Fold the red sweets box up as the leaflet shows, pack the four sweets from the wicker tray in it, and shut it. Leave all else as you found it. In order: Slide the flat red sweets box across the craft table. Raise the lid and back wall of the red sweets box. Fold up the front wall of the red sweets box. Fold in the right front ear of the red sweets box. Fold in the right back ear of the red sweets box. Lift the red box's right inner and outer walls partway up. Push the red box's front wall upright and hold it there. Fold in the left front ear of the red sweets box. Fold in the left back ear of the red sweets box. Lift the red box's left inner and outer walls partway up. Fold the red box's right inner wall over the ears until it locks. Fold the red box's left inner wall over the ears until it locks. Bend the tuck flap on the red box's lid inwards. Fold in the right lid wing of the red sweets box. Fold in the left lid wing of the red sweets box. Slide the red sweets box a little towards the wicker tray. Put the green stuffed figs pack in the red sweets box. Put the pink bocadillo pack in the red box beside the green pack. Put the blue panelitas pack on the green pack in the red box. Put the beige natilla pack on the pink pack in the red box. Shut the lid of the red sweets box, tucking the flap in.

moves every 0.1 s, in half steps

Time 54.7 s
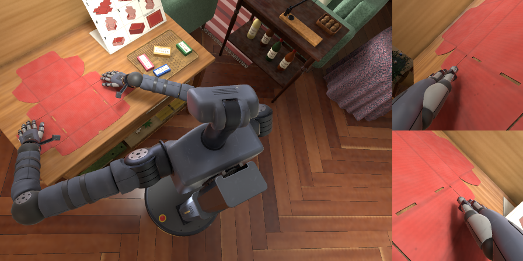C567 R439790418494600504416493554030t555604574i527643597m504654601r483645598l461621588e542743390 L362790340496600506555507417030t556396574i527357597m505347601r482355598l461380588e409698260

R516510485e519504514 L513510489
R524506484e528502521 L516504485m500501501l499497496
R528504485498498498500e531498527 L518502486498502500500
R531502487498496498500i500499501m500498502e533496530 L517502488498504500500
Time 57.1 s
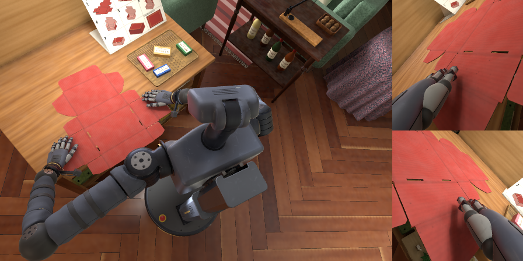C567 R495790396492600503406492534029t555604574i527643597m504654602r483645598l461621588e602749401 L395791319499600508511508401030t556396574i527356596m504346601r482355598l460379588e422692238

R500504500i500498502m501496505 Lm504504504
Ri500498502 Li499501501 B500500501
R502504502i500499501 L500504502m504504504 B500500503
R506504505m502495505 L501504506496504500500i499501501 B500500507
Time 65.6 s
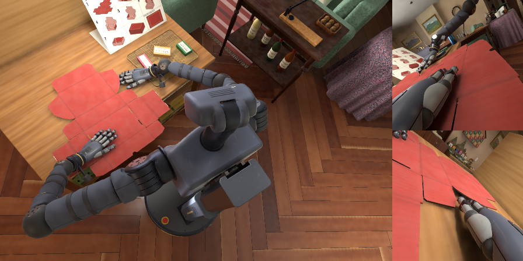C567 R459795429470595495406469483029t555604574i526643597m505653602r483645598l461619590e568742411 L433798334533591526450540423031t556396574i527356596m503344599r481352594l459375581e413709251

R500500502 Lm502504505r502508509
Rm500501499 L502508500i500501501m502505506l498503503
R491498509504500502500m500502498 Lm502506507r502509510
R478498518512500505500m499501499 Lr502509511l499503504
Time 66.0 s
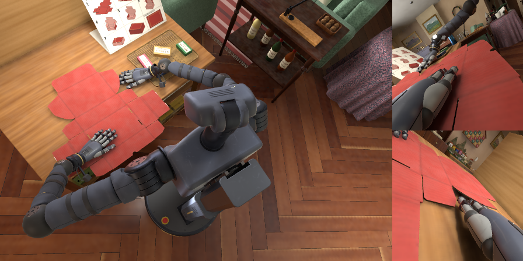C567 R459795429469595496407469482029t555604574i526643597m505653602r483645598l461621588e568742411 L433798334534591526450540423030t556396574i527357597m504345600r482352594l459375580e413709251

R469498525515502508500m499502498 Li500501502r502510511l499503505
R467498527517502510500 Lm502506507r502511511
R467498527517502510500 Li500500501m502507507r502511512l500504505
R467500525517502508500 Li500500499
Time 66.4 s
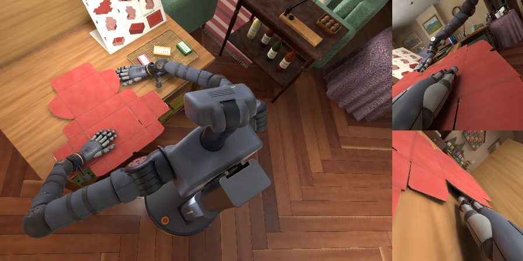C567 R452795435463593507409465479030t555604574i527643597m504654601r483645598l461621588e562742409 L432798334534591526450540423030t556396574i527357598m504346601r482353595l459376582e413709251

R465500509514502505500 Li500499499r502511512
R460498482 Lr502512512l500504505
R455498463m500499501 Lm502507507l500504505
R456496457e472492495
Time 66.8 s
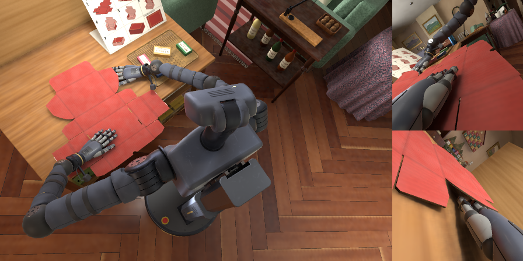C567 R445795435461591513409464478030t555604574i527643597m504654601r483645598l461621588e556742406 L432798334533591526450540423030t556396574i527356597m504346601r482354596l459376583e413709251

R460490458496498498500e470486497 Lm502507508l500504505
R466482462488494495500e464482496 Lm502507508r502512512l500504506
R473472467479492492500i501501499 Ll500505506
R483466468471488491500 Lr502513512l500506506
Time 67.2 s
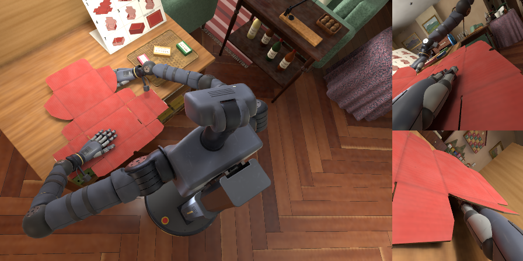C567 R437792425464593504409465478029t554604575i526643597m504654602r483645598l461621588e549739405 L432798334533591527450541424030t556396574i527356597m504346602r482354596l460376584e413709251

R490470477477490494500 Ll500506506
R495482487488494497500t501500499
Rt501501499i499499500 Ll500505506
Lr503513513
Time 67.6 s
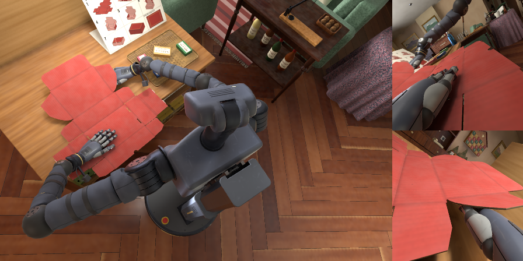C567 R436788422466594492409465477030t553604575i527644596m504654602r483645598l460621588e546737405 L432798334532591527449541424030t556396574i527356597m504346602r481355596l460377584e413709251

Rt502501498
R486482499500492498500t503500498
R466458497500478498500t503500498 Lr504514513
R465432488500468500500t503500498e428432495 Ll500505505
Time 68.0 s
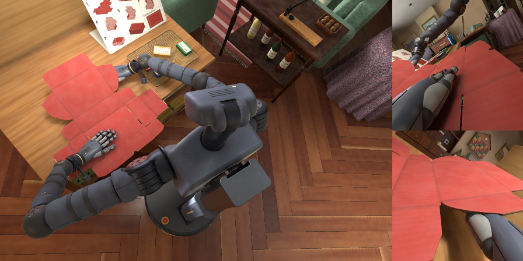C567 R434784422467594489411466471029t555604574i526643596m504654602r483645598l460621588e539733404 L432798334532591527449541424030t556396574i527356597m505347602r482355597l460377585e413709251

R482416482500464500500e453424507 Lm502507507
R504408478500464500500e484436520
R519408470500466500500t503499499e509454529 Ll500506506
R533420457500468498500t503499500 Lr502514513
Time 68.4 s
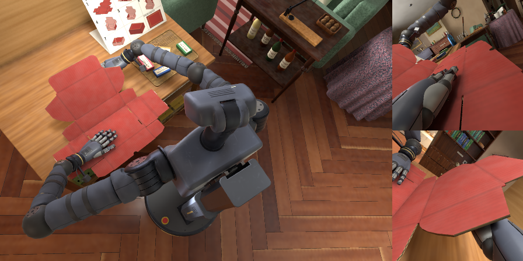C567 R432768417470594482420465451029t556604574i526643596m504654602r483645598l460621588e535720407 L432797334533591527449541424030t556396574i527356597m506347602r483355597l461377585e413709251

R540432446498470498500t502499500
R550446439498478500500 Lm500506506
R559460434498486500500 Ll499506506
R567476430e583510537
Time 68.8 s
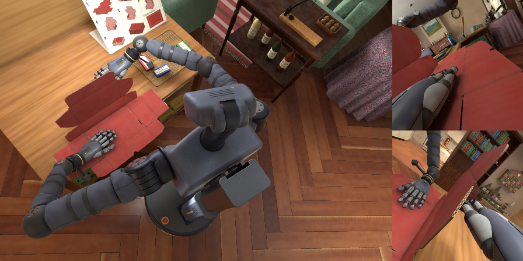C567 R444753403475594477431466436029t555604574i526643596m504654602r483645598l460621588e547719415 L432797334533590527449541424030t556396574i527356597m505347603r483355597l461377585e413709251

R570486429498496500500e581506532
R572500429e578510524 Lr501513513
R570512429e571516515 Lm500505506
R567524432l500499500e565516511 Ll499505506
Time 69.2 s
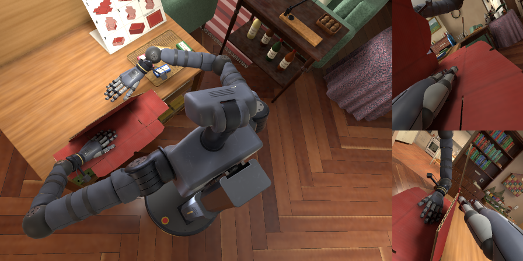C567 R459752387475594477431466436029t555604574i526643596m504654602r483645598l460621588e564721421 L432797334533591527449541424030t556396574i527356597m505347603r483355597l460377585e413709251

R563532438
R554538447 Lm500505505
R542540458l499504495 Lm500504505l499507507
R536542463t502499501
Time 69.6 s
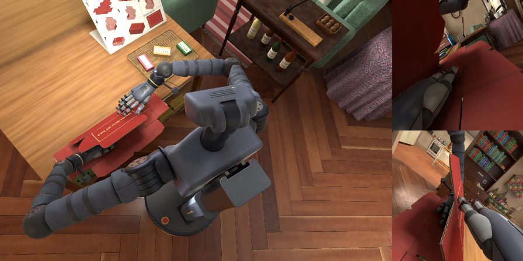C567 R471759376475594476432466436029t556604574i526643596m504654602r483645598l461619590e575725421 L432797334533591527449541424030t556396574i527356597m505347602r482355597l460377585e413709251

R534542465 Lm500504504l499507507
R525530476 Lm500509508r502513512l499506506
Lm500509508
R484486515 Lm500504503
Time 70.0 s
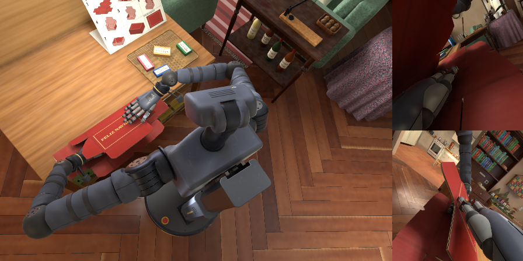C567 R477765370475594476432465436029t556604574i526643596m504654602r483645598l460620588e579728420 L432797334533590527449541425029t556396574i527356597m504348604r482356598l460378586e413709251

R456458542e465472509 Lm500503502l500505504
R435444562 Lm500503501l500504504
R427446569
R424462573 Lm500504501r503512511
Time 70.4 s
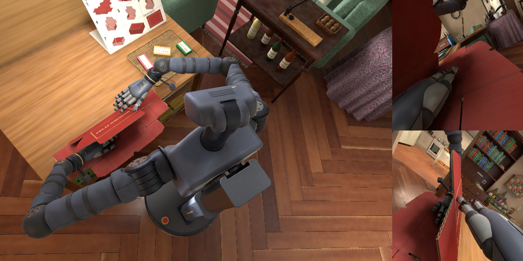C567 R467756380475594476432465436030t557603574i526643596m504654602r483645598l460621588e569723421 L432797334533590527449541425030t556396574i527356597m504347603r482355598l460377585e413709251

R422474576 Ll500505505
R420488576 Lm500501501
R418502576e416474479 Lm500503504
R424518579502504500500e416474473 Lm499499500
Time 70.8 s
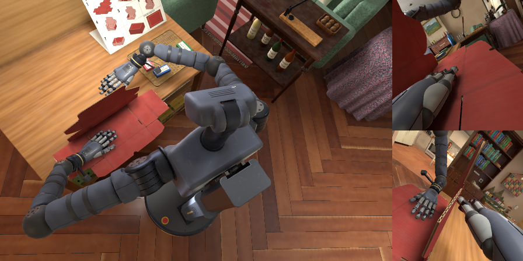C567 R449752398475594475432465435030t557603575i526643596m504654602r483645598l460621588e552719418 L432798334533591527449541424030t556396574i527356597m505347601r483355597l460377584e413709251

R431530583502508500500t499500500e417484463 Lm499501501
R453544586502514500500e435496465 Lm499502502
R479556588502520500500e458502476 Lr502513513l499506506
R509554593502518500500 Lm499501502
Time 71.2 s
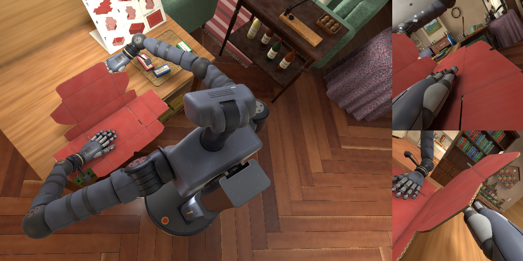C567 R439760415473594478426465442030t556604575i526643596m504654602r483645598l460621588e538717411 L432798334533591527449541424030t556396574i527356597m505347601r483355597l460377584e413709251

R533544594502514500500
R553530590502512500500 Lm499502503r501514513l499506507
R568518585502510500500 Lm499504505
R578504578500508500500
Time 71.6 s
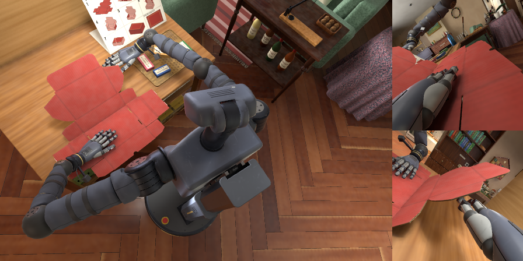C567 R449766434471594481422465448030t556603575i526643596m504654602r483645598l460621588e542719412 L432797334533591527449541424030t556396574i527356597m504347602r482355597l460377585e413709251

R583494571500506500500t500501500 Lm499505506
R563492551500504498500 Ll500507506
R528498523 Lm500504505
Rt501500500 Lm500504504l500506505
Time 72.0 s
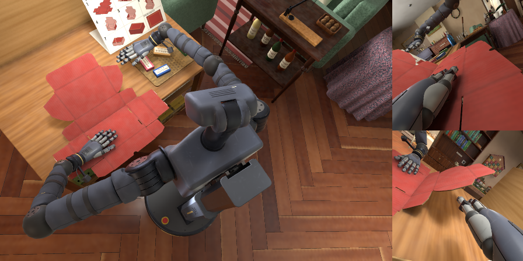C567 R462765445470594482420465451029t556604574i526643596m504654602r483645598l460621588e552719417 L432797334533591527449541425030t556396574i527356597m504347603r482356598l460378586e413709251

R496502500t499500500 Ll500506506
Rt500499500 Lm500503504
Rt497501500 Ll500507507
R498502502t494502500 Lm500503504l500506507
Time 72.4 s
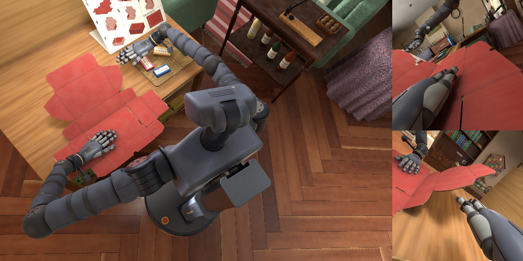C567 R462765445471594482420466451031t557603574i526643596m504654602r483645598l460621588e552719417 L432797334533590527449541425030t556396574i527356597m504347603r482355598l460378585e413709251

Rt499501500e497514492 Lm500507507
Rt501500500 Lm500508507r502513512l500506506
Re493520489 Lm500503502l500505505
Re491520487 Lm500503503
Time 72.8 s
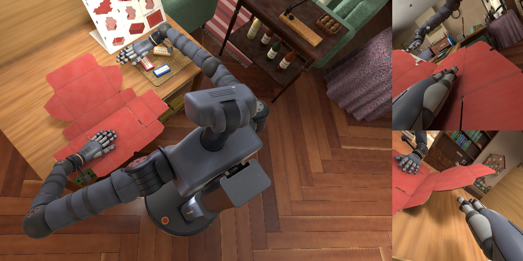C567 R462765445471594482420466451029t556604574i526643596m504654602r483645598l460621588e551722416 L432797334533591527449541425029t556396574i527356597m504348603r482356598l460378586e413709251

Rt501499500e491518485 Lm499502502r502512512l500505505
hold
Rt500500499
Rt500501500
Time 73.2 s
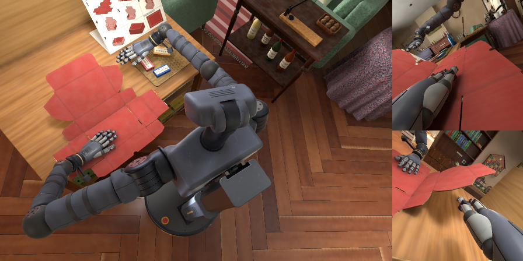C567 R462765445471594482420466451030t556603574i526643596m504654602r483645598l460621588e549724414 L432797334533591527449541424030t556396574i527356597m504347602r482355597l460377585e413709251

Lr502512512
Rl500499500
hold
R515500489 L504502500
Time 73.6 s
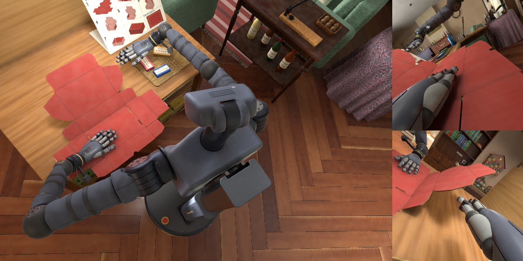C567 R462765445471594482420466451029t556604574i526643596m504654602r483645598l461619590e549724414 L432797334533591527449541424030t556396574i527356597m504347602r482355597l460377585e413709251

R541500470500498502500l499504495 L504486500
R561500456498498504500 L502474502
R572496445498496504500 L489480505496504502500m500499499r501509508
R579494436496496504500 L473492509503510506500m501498498r500505503l500498498
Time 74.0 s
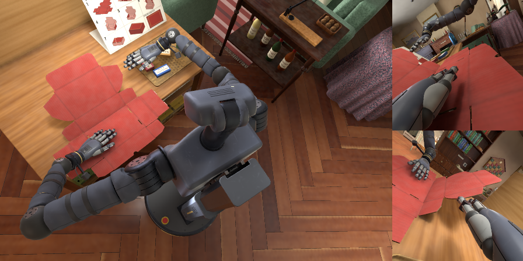C567 R474764436469593481421464450029t556604574i526643596m504654602r483645598l460620588e568736415 L432793335534591524450539423029t556396574i527356597m504349604r485364607l460382590e413706250

R583496432496496504500 L464500514507512507500r499501500l500495495
R585496434496494504500 L464502514509512507500m501498498
R583498432496494504500 L466502515511512507500m500499499r498493494
R578502427496494504500 L466502515511512509500r499491492
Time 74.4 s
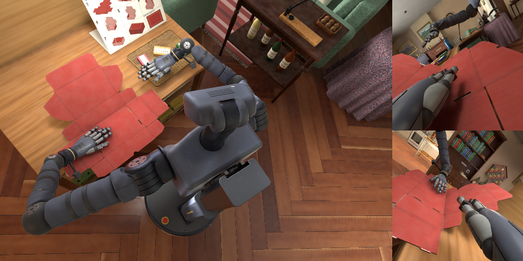C567 R491763421467592479424461448029t556604574i526643596m504654602r483645598l460621588e591744410 L424793338532591528442542431030t556396574i527356597m505347602r483364606l460378586e412710254

R565512418496496504500 L475510512507510507500r499492492
R549522411493496505500 L483520506504506504500r500495495
R532532405493496505500 L494526503
R520540404493496505500 L498524500r500499499e506526503
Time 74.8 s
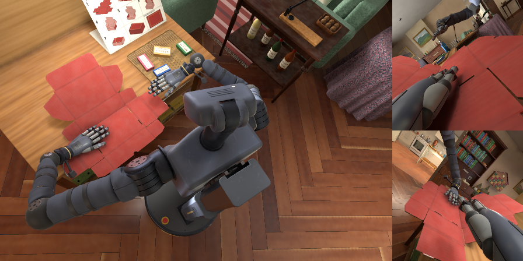C567 R502767402465590475427457447029t556604574i526643596m504654602r483645598l460621588e607749402 L420797340530590530437543435030t556396574i527356597m504347602r483355598l460377586e412714257

R510544403493496507500 L500522500e506524501
R508544402493496507500 L500520498500500500500
R506544402493496507500 L500516498t499500500i500503503
R504544404495498508500 L500514498t499500501
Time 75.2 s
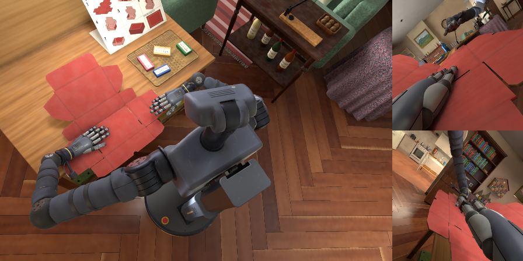C567 R504776381461587470431450447029t556604574i526643596m504654602r483645598l460621588e613755391 L420799340531590531437544436031t555396573i527355595m504345600r482354596l460377585e413718257

R504544404495498506500 Lt501501501i500502502m500502503r500502502
R504544404493496505500 Li500501501m500503503
R504544402493496507500e517518451 Lt499500502i500502502r500502503
R506544402495498508500e515516449 Lm500503503r500503503
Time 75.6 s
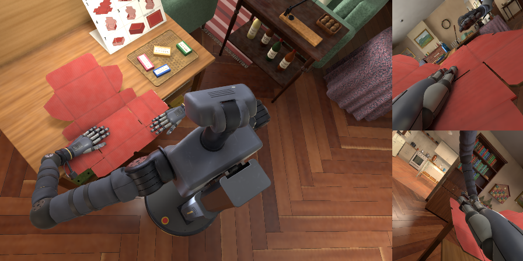C567 R505785362458584466434446448029t556604574i526643596m504654602r483645598l460621588e617760380 L420799340531590531437544436031t555396573i527355595m504345600r482354596l460377585e413718257

R504546404495498506500 Li499503503m500503504
R501550408495498506500 Lt499501502r500502502
R492562421495502506500 Li500503503m501504504r500503503
R479574433498506504500 Lm501504504r500503504
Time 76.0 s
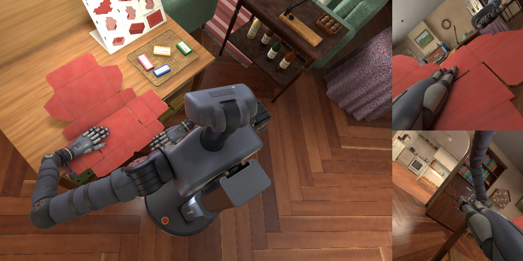C567 R505795342454581463437441449029t556604574i526643596m504654602r483645598l460621588e618765368 L420799340531590532437544436030t555396574i526356595m504345601r482354596l460377585e413718257

R460574456498512502500 Li500503504m501504504
R444566476500520500500 Li500502503
R430540499500526500500 Lt499500501i500504504m500504505
R425512510500530500500 Li500503504
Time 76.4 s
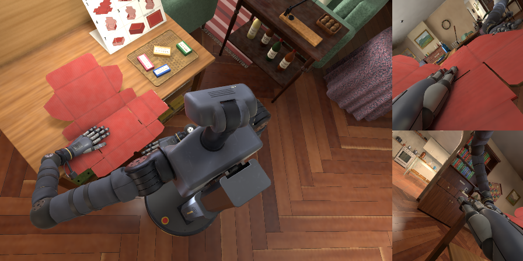C567 R493810334448580469432440459029t556604574i526643596m504654602r483645598l460621588e610771357 L420799340532589532437545436030t555396574i527356596m504346601r482355597l460377585e413718257

R449480507502522498500 Lt499500501i500503504
R484458494502508496500 Lm501504505r500503504
R498448484503500494500 Li500503503
R494448479505500492500 Li500504504r501504504
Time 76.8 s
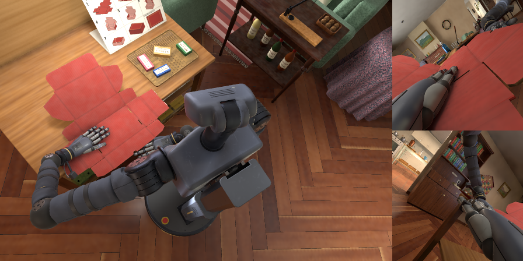C567 R487804333448582475427442465029t556604574i526643596m504654602r482644599l460621588e607772353 L420799340532589532437545436030t556396574i527356596m504346601r482355597l460377585e413718257

R486446482505500490500 Lm501505505r501506506
R481446488505500488500r500501498 Lr501506505
R478448504507500489500 Lr500503502
R476452518507500489500r499502497
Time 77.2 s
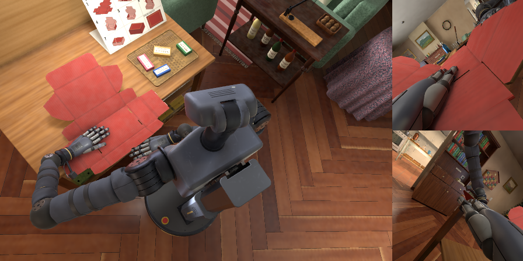C567 R485793331455586478422450463029t556604574i526643596m504654602r483643599l461619591e602774347 L420799340532589532437545436029t556396574i527357597m504347602r482356598l460377585e413718257

R473456529507500489500r499502498l499505493
R468462537507500489500l498506492e443506543 Lr501502502
R464474541505500490500l497507491e447502567 Lr501501502
R461488544503500494500r500499501l495507490e454496576
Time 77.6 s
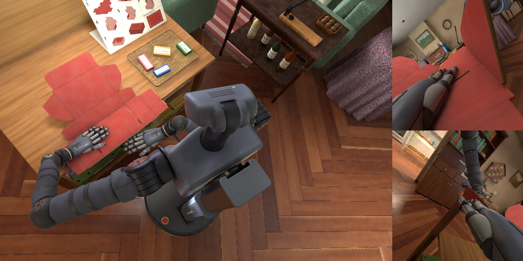C567 R479786338462591482418458461029t556604574i526643596m504654602r482645597l464619591e591776355 L420799340532589532438545436029t555396574i526356597m503346601r482355597l460377585e413718257

R459502544l495506490e462490573 Lt500501501
R462514542l494505491e471486565 Lr501503504
R466524537l494504492e477488546 Li501504504
R471530531l494503492 Lm502505505
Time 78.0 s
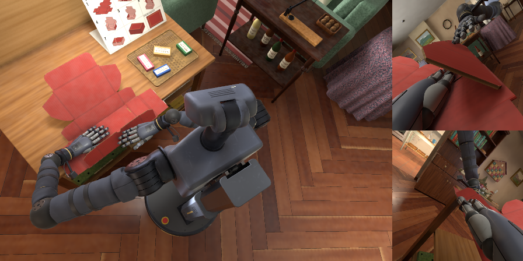C567 R473788345463591483418459460029t556604574i526643596m504654602r482645598l463623586e585773367 L420799340532589532438545436029t554396575i526356597m504346602r482355597l460377585e413718257

R482522522l493502493 Lt500500501r502503503
R493510509l494501494 Lt501501501m503504505
R509492495l494500497 Li501504504m503505505
R522478480l495499500 Lm503505505
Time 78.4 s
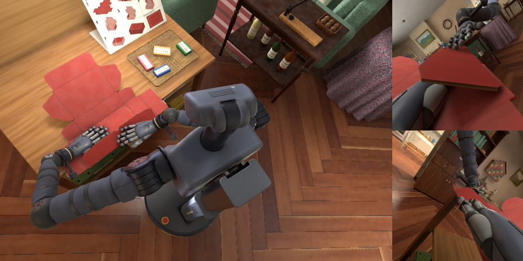C567 R471790347463591483418459460029t556604574i526643596m504654602r482645597l459627577e584773368 L420799340532589532438545436029t555396575i526357597m504346602r482355597l460377585e413718257

R531476469l497499502
R536484463l498499503 Lt500500501i501504505
R536496459498500502500l499498504 Li501503504m502505506
R536508461498498504500l500498504 Lt501500500i501504505
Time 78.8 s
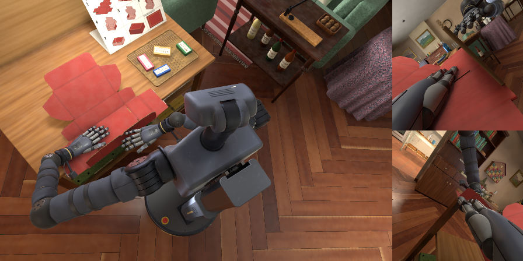C567 R478786339462591482418458461029t556604574i526643596m504654602r482645597l456626579e591774364 L420799340532589532438545436030t556396575i527357597m504347602r483355597l460377585e413718257

R543512488498490502500l500498503 Li501504504
R554508522500482500500l502499502 Lt501501500
R561502550502474496500l503499503e544464583 Lt500500501
R568498565503468492500l503499503e538460582
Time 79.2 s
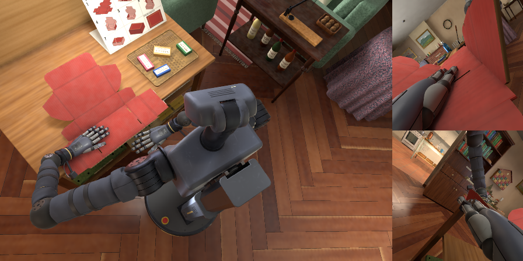C567 R488787340463590479423457453029t556604574i526643596m504654602r482645597l457624582e601769373 L420799340532589532438545436029t556396574i527357597m505346602r483355597l460377585e413718257

R569498571503468492500e539458572
R569498571503472494500e542454563 Lr500503503
R569502573503478494500e547454549
R569506575500486496500
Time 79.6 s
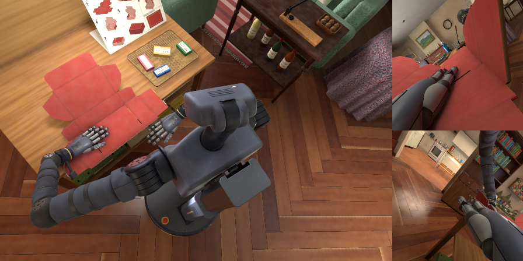C567 R503787354471592475433462437029t556604574i526643596m504654602r482645597l460623585e611760386 L420799340532589532438545436029t555396574i527357597m505347602r483355597l460377585e413718257

R567508577498490498500 Lm501505505r500503504
R563510573500492498500 Li500503504
R539506548500494500500
R514502518
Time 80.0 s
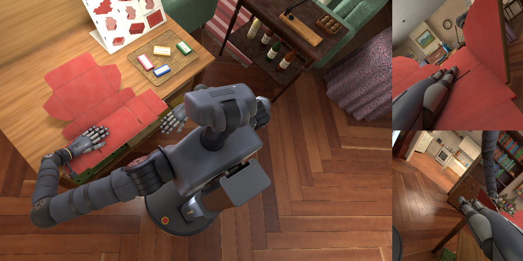C567 R518789370474593472438462432029t556604574i526643596m504654602r482645598l460623585e620752390 L420799340532589532438545436030t555396574i527356597m505347602r482355598l460377585e413718257

hold
Lt501501500r501503503
hold
hold
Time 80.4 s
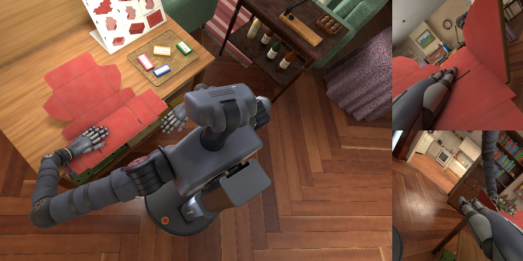C567 R518789370474593472438462432029t556604574i526643596m504654602r482645598l460623585e620752390 L420799340532589532438545436029t554396574i527356597m505347602r483355598l460377585e413718257

R480502518500504498500 Lt503501500
R462502538500508498500 Lt504501500i501503503
R455500546500508500500
R455500546500508500500l500499500 Lt502501500m501505506
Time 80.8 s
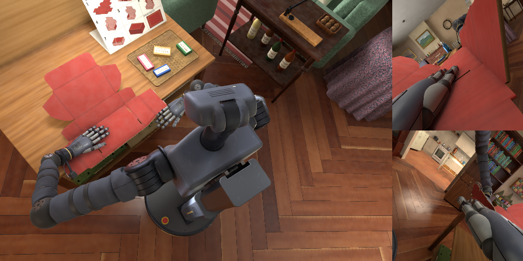C567 R512789377474593473435462434029t556604574i526643596m504654602r482645598l460623585e615754392 L420799340532589532438545436030t557397574i527356597m504347602r482355597l460377585e413718257

R455500546500508500500 Lt499500500
R455500544500508500500l499500499
R448500533 Lt501501501
R441500522l500501500 Li500503503m501505505
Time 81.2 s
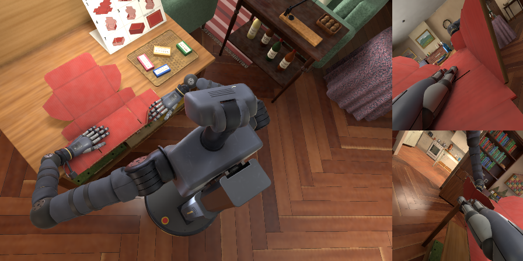C567 R501789386472593474432462437029t556604574i526643596m504654602r484644598l460623585e605756395 L420799340532589532438545436030t556396574i527356597m504346602r482355597l460377585e413718257

R438500514 Lt501501501m501504505
R439500508r498501500 Lt500501501
R438500496m499500500 Lt499500501r500503503
R439500488l500500499 Lm501508508
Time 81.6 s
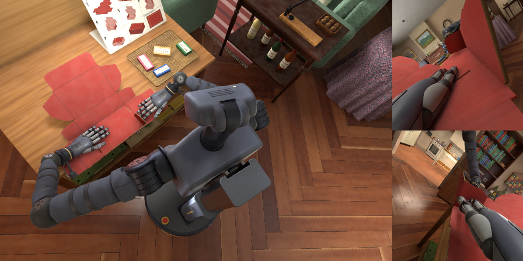C567 R488789387472593474432462437029t556604574i526643596m505653602r482645597l460623585e592757397 L420799340532589532438545436030t555396574i527357597m504346602r482355597l460377585e413718257

R439500490m499500500r500500499l500501499 Lt499500501m501509508
R438500496m499500500r501500500l501500500 Lt497499500m501508507
R443504490r500500499l500499501 Lt495499500m502504504
R448506479i500499501l500499501 Lm502504504r501503504
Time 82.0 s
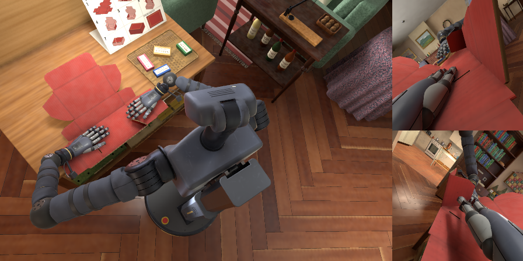C567 R475789384473593474432462437029t556604574i526643596m504653602r482645597l460623586e580758397 L420799340532589532438545436029t552395574i526357597m504347602r482355597l460377585e413718257

R457508467 Lt496499501
R466508460i501499501 Li501503504r501503504
R478508462i501500501 Lm502505505
R488506465r500500501 Lm502505506r501503503
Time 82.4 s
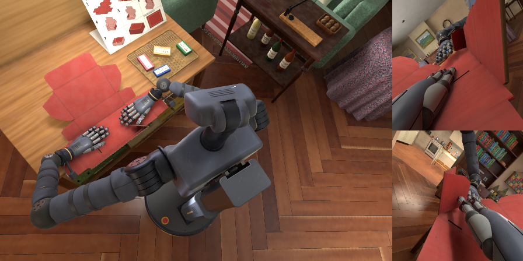C567 R469790377472593474432462437029t556604574i527643597m504653602r482645597l460623585e574760394 L420799340531589532438545436028t551395574i526356597m504347601r482355597l460377585e413718257

R490504465i500501500 Lm502506506r502502503
R491504467i500501499 Li502503503
R494504479 Lm502505506
R498502498r500500499 Lt499500500m502506507r502505506
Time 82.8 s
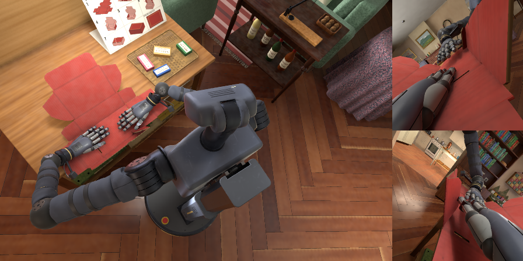C567 R468791371472593474432462437029t555604574i527643597m504653602r482645598l460623585e573761392 L420799340532589532438545436028t551395574i526356596m504347601r482355597l460377585e413718257

R503496532 Li502504504r501503503
R510490563r500500499 Lm501506506r501506506
R520488578 Lt499500501r501502502
R532492582 Lt499500501
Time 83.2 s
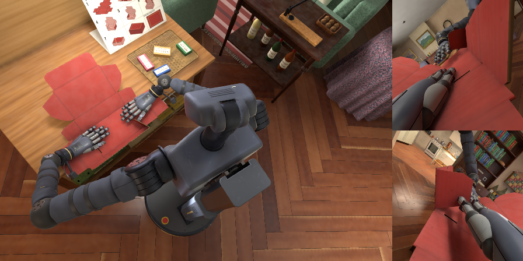C567 R471789384472593474432462437029t555604574i527644596m504653602r482645597l460623585e574759396 L420799340532589533438546436028t550395575i527357597m505347603r483356599l460377585e413718257

R546494581 Lr501501501
R558498580500502498500 Lt499500500m501504505r500501500
R564498579502506496500e554480526 Lr500502500
R567496577505514494500 Li501502503
